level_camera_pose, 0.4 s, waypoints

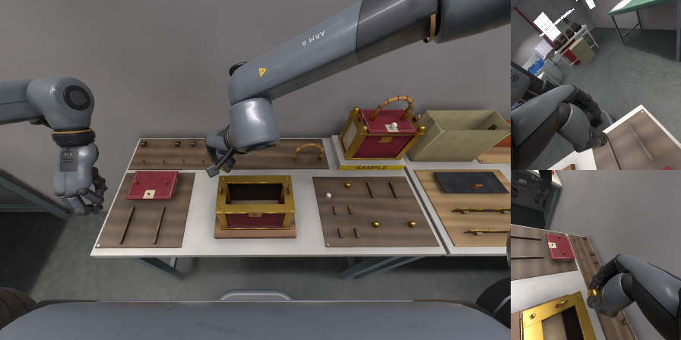R -80 431 318, 1 100 0, -65 0 76, 11, tips 17 34 123, 25 62 125, 6 60 124, -14 43 57. L -371 437 229, 0 100 1, -1 -1 100, 33, tips 16 -22 124, 26 -71 125, 6 -71 124, -13 -40 67. Base. Head 0 55. Camera 1405, 0 82 57, 100 0 0
R480608329501600500435500576011t500500500i500500500m500500500r500500500 L407609307500600501499499600033t500500500i500500500m500500500r500500500 B500500500 E500500

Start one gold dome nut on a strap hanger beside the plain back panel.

R478616329500600500433500574000t501510497i499493497m500496498 Lr500500499 E501500
